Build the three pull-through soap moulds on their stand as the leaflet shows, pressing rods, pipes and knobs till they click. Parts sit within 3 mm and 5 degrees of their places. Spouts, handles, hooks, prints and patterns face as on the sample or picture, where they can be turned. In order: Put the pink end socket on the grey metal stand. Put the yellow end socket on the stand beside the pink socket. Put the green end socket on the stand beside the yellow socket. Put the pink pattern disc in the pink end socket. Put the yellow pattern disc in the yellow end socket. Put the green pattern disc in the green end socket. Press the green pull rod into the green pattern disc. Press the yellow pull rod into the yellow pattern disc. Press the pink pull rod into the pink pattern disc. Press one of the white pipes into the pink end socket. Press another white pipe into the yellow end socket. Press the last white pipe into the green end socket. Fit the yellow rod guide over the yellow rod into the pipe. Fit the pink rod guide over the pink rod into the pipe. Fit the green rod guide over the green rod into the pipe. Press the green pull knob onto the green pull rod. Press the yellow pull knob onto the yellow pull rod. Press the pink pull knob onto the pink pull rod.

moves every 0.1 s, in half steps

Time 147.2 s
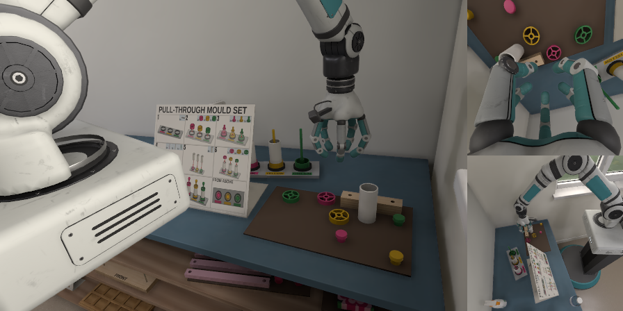C526 R557588415499600501519500598051t500466647i532490647m520527646r480527646l468490646e499454370

R551526416498476500500
R545522424500480500500
R533516442500486498500
R522510461
R511506477498496500500
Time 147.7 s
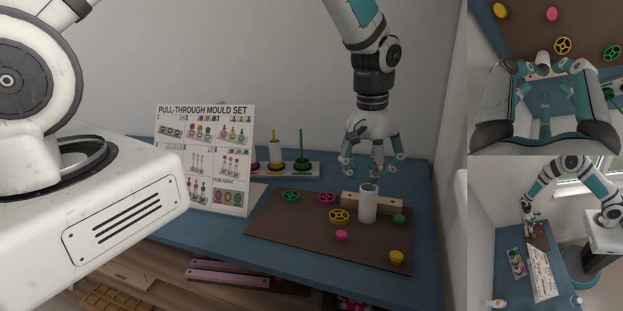C526 R567593399500600500506500600051t500466647i532490647m520527646r480527646l468490646e506457363

R506502487
R503500494
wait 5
R498498500
hold
hold
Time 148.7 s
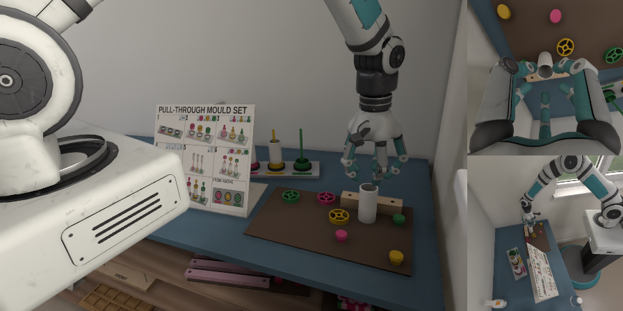C526 R568594398500600500505500600051t500466647i532490647m520527646r480527646l468490646e507457362

hold
R498522500
R498546500
R498550498
R500540498502500498500
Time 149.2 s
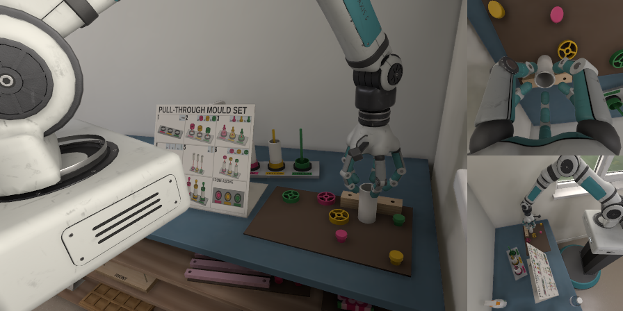C526 R568603398500600500505500600051t500466647i532490647m520527646r480527646l468490646e510462364

R500526498
R498516498
R500504500500500500500
hold
R498498498
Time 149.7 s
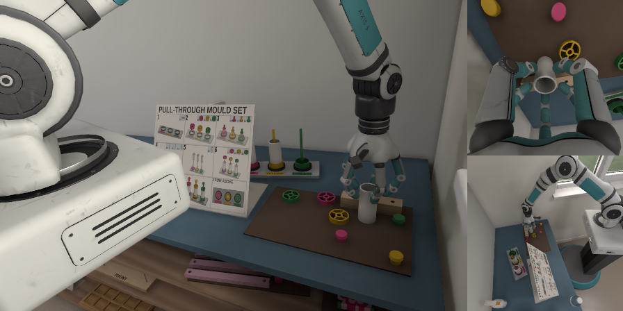C526 R568606399500600500505500600051t500466647i532490647m520527646r480527646l468490646e511465365

hold
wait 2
Rt500504500i497501500m499498500r502498500l503501500
Rt500507500i493502500m496495500r504495500l506502500
Rt500507500m495493500r506492500l509503500
Rt500505500i495502500m497497500r503496500l505502500
